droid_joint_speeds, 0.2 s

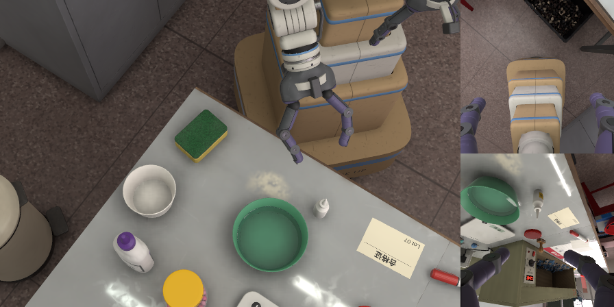R joints -41 145 38 134 -39 -31 75, 466 -244 187, 70 12 -71, -17 98 0, 68, tips 0 -43 146, 0 41 147. L joints 126 -12 -95 96 -73 31 -69, 283 -18 195, 0 0 -100, 0 -100 0, 126, tips 0 75 146, 0 -74 147. Torso joints 412. Camera 805 -480 1089, -37 9 -93, 20 98 1

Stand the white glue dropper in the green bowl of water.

[0.14, 0.05, -0.10, 0.05, 0.07, 0.01, 0.04, 0.46, 0.000, 0.000, 0.000, 0.000, 0.000, 0.000, 0.04, 0.00, 0.06, -0.01, -0.06, 0.00, -0.01, 0.00, 0.000, 0.000, 0.000, 0.000, 0.000, 0.000, -0.094]
